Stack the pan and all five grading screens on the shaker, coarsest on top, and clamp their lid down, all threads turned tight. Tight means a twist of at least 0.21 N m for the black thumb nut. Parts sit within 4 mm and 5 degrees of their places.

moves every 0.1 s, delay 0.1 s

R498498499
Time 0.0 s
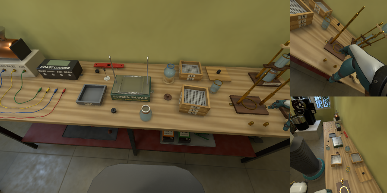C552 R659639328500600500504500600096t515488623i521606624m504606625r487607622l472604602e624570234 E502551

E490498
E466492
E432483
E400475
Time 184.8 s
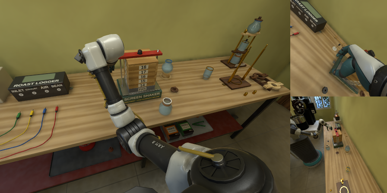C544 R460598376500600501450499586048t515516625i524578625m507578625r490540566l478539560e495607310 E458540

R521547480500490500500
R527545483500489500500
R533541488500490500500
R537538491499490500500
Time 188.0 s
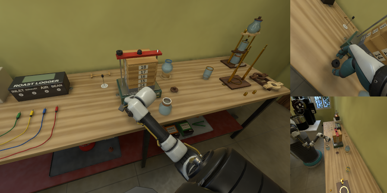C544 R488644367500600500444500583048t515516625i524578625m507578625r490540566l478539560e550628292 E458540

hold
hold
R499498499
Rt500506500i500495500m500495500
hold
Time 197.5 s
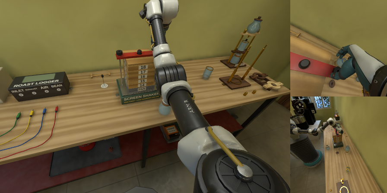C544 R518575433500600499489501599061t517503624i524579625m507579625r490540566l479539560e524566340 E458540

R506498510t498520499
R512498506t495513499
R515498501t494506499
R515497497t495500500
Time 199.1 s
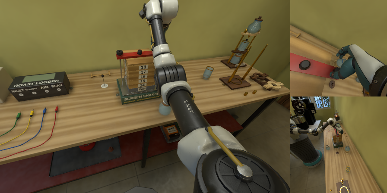C544 R518576433500600500489500599058t520506624i524579625m507579625r490540566l479539560e525566340 E458540

R507497508t498508500
R510498505t496508500
R513498501t494505500
R516498498t492502500
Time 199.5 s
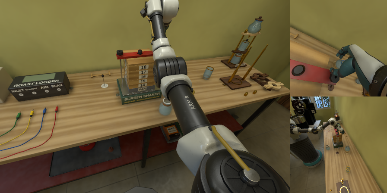C544 R520575437500600500489500599047t525517624i524579625m507579625r490540566l479539560e523559340 E458540

R516499494t490498500
R513500490t488494500
R507500486t487489501
R501500484t490485501
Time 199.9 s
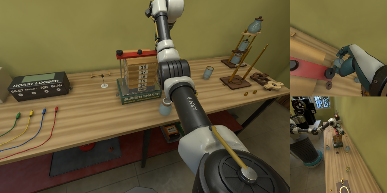C544 R525575435500600500490500599038t516526623i524579625m507579625r490540566l479539560e526561340 E458540

R494499485t495485501
R489499488t500488501
R486499493t504493500
R485499498t507497501
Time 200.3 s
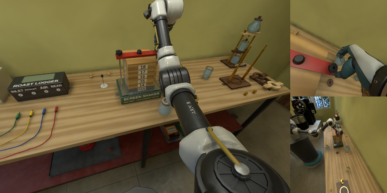C544 R523575431500600500489500599054t505510624i524579625m507579625r490540566l479539560e528568339 E458540

R486498502t510501501
R489498506t512506501
R493498509t512512501
R498498511t508517501
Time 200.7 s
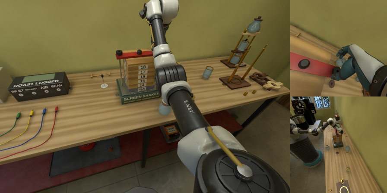C544 R518575433500600500489500599064t515500624i524579625m507579625r490540566l479539560e524566340 E458540

R505498511t503518500
R511498507t498516499
R515498502t495511499
R516497498t493506499
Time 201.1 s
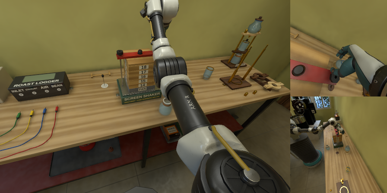C544 R520576437500600500489500599045t523519624i524579625m507579625r490540566l479539560e523559340 E458540

R515498494t492500500
R512499490t492496501
R507499487t493492501
R501499486t495488502
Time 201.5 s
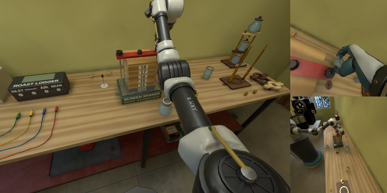C544 R525575435500600500489500599036t515528623i524579625m507579625r490540566l479539560e526561340 E458540

R495499486t498486501
R489499488t502484501
R486499491t505485501
R483498496t510489501
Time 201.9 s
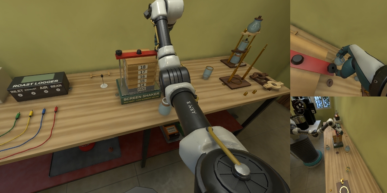C544 R523575431500600500489500599049t505515623i524579625m507579625r490540566l479539560e528568339 E458540

R484498501t513496501
R487499506t514503501
R493499510t512509501
R500499512t506512501
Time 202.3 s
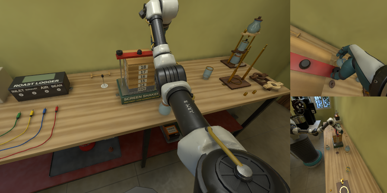C544 R518575433500600500489500599062t517502624i524579625m507579625r490540566l479539560e525566340 E458540

R507498509t501512500
R510497505t498510500
R513497501t496508500
R515497498t494505500
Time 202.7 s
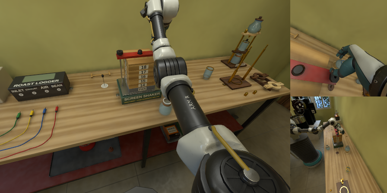C544 R520575437500600500489500599048t525516624i524579625m507579625r490540566l479539560e523559340 E458540

R515498494t492501500
R512499490t490496500
R507500487t489491501
R501500485t490487501
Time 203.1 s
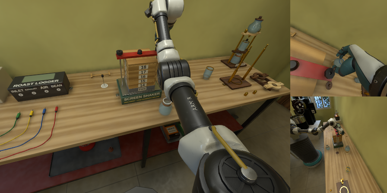C544 R525575435500600500489500599036t518527623i524579625m507579625r490540566l479539560e526561340 E458540

R494499485t494484501
R489499487t499484501
R486499491t503487501
R483499496t508491501
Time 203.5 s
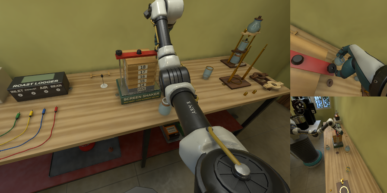C544 R523575431500600500489500599051t505513624i524579625m507579625r490540566l479539560e528568339 E458540

R484499501t511497501
R487499506t513503501
R492498509t512510501
R498499511t508515501
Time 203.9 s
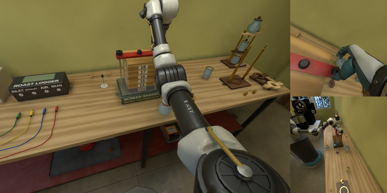C544 R518575433500600500489500599064t515499624i524579625m507579625r490540566l479539560e524566340 E458540

R505499510t503517500
R511498507t499516500
R514497502t496512499
R515497497t494507499
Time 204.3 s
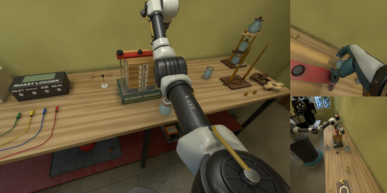C544 R520576437500600500489500599049t524515624i524579625m507579625r490540566l479539560e523559340 E458540

R512496495t492502500
R507493496t491497500
R502492496t492494501
Rt496493501
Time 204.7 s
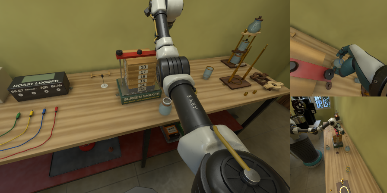C544 R524574437500600500489500599042t516522623i524579625m507579625r490540566l479539560e525558340 E458540

R499497497t500494501
hold
Rt502495500
R500498497500498500500t503494500
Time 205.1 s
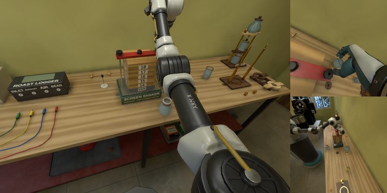C544 R524573437500600500489500599045t513519624i524579625m507579625r490540566l479539560e525558340 E458540

R500496497500495500500
R499494494500491500500t503493501
R499493490500488500500
R500495486501485500500
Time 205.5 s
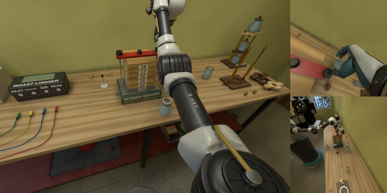C544 R524572436500600500480500598050t516514624i524579625m507579625r490540566l479539560e526556340 E458540

R500496485501484500500t499501500
R499498485500483500500
R499498485499482500500t499503499
R499498484499481501500
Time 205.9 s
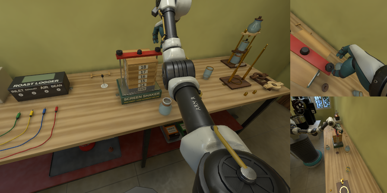C544 R523572431501600500457500590051t515513625i524579625m507579625r490540566l479539560e530561340 E458540

R500498483500482501500t500501500
R500499486500483500500
R500501491500483500500
R499503495500484501500
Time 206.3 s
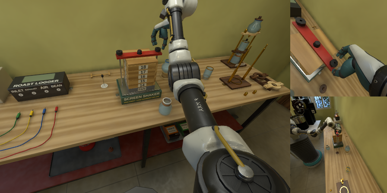C544 R523572426500600500435500576049t515515624i524579625m507579625r490540566l479539560e535563340 E458540

R499505497500486501500
R500505497500490500500
R500505497500494500500
R500503497
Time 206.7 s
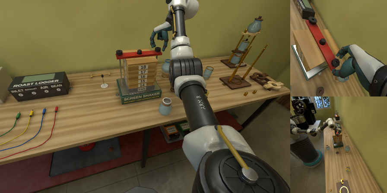C544 R523575425500600500423500563049t515515624i524579625m507579625r490540566l479539560e536559340 E458540

R500501497
hold
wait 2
Rt500505500i500495500m500495500
hold
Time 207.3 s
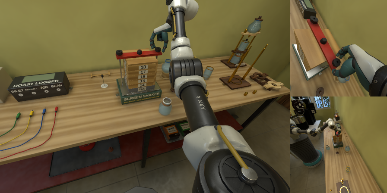C544 R523576425500600500422500563049t515515625i524579625m507579625r490540566l479539560e536560340 E458540

Ri500495500m500495500
Rt500504500i500495500m500495500
Rt499504500i500495500m500495500
Rt499504500i500495500m500495500
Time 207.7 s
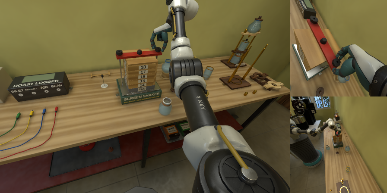C544 R523576425500600500422500563038t516520625i524573625m507573625r490540566l479539560e536559340 E458540

Rt500505500i500495500m500495500
Rt500505500i500495500m500495500
Rt500505500i500499500m500495500
Rt500505500m500495500
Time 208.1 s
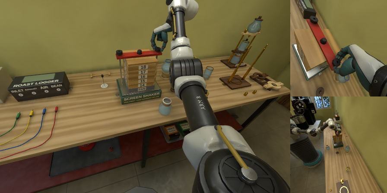C544 R523576425500600500422500563027t515525625i524568626m507567625r490540566l479539560e536559340 E458540

Rt500507498i499495499m500497499
Rt502520494i498488497m499491496r500501498l500500498
Rt503528490i498484495m499487494r500500497l501500497
hold
R500498497500507500500t503528490i498484495m499487495r500500497l501500497
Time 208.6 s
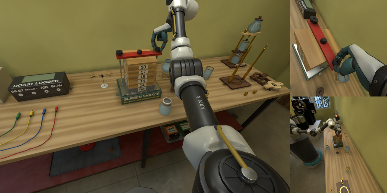C544 R523576425500600500422500563022t515528624i524566625m506564625r490540563l479539558e536560340 E458540

R500498497500519500500t503528489i497483495m499487494r500500497
R500498497500528499500t504529489m500486494l500500497
R500498498500531500500m500486494r500500497
R500498498500531500500t505530488i498482494l500500498
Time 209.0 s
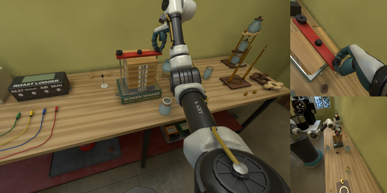C544 R523576425500600500443500582021t514529624i524566626m506564625r490540560l479539555e538567339 E458540

R500498498500531500500t505531487r500501497l500501498
R500498498500531500500t505532487m499485494
R499498498500532500500i496482494
R499498498500532499500t506536484i496480493m499484492r499501499l500501499
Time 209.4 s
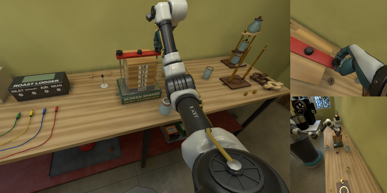C544 R523576425499600500485500599021t514529624i525566625m506563625r491541557l479540552e535574338 E458540

R500498499500532499500t506537483i496479492m500484492
R500498499500531500500r499501499l500501499
R500498499500531500500r500502499l500501499
R500498499500531500500
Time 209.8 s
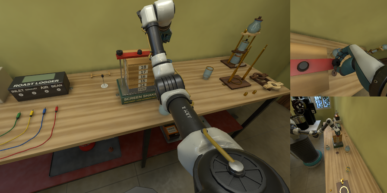C544 R523576425499600500530500595021t514528624i524565625m505563625r490542556l478541551e526575338 E458540

R500498499500532499500
R500498499500532499500
R500498499500531500500
R500497499500524500500t508538483
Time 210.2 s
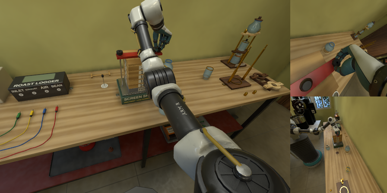C544 R523576425500600500569500572021t512528624i524564625m506563625r490543556l478541551e516568338 E458540

R501497499500513500500
Rt510538482i497481493
hold
hold
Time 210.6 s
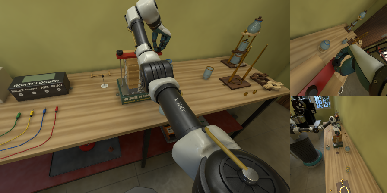C544 R523576425500600500581500559021t512528624i524564625m506563625r490543556l478541551e512562338 E458540

R500498498500500500500
hold
hold
hold
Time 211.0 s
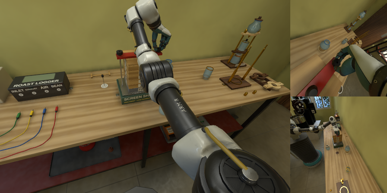C544 R523576425500600500581500559021t513528624i524565625m506563625r490543556l478541551e512562338 E458540

R500498498500500500500
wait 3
Rt507528490i498486495m500489495
Rt502508498i499496499m500497499
Rt500499500i500501500m500501500
Rt500497500i500503500m500503500
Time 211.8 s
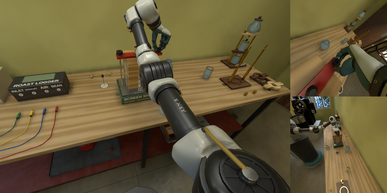C544 R523576425500600500581499558022t513527624i524565625m506563625r490543556l478541551e512562338 E458540

Rt500495500i500505500m500505500
Rt501488500i500514500m500514500r500499502l501498503
Rt502490500i500509500m500511500r500498506l501498505
Rt502494500r500498504l500499504
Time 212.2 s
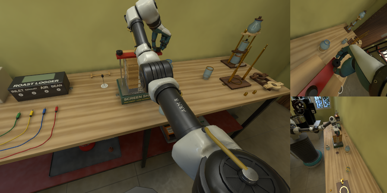C544 R523576425500600500581500559040t514519624i524575626m506573625r490542557l478540552e512562337 E458540

Rt501500500r500497504l500499502
Rr500498504l500500502
hold
hold
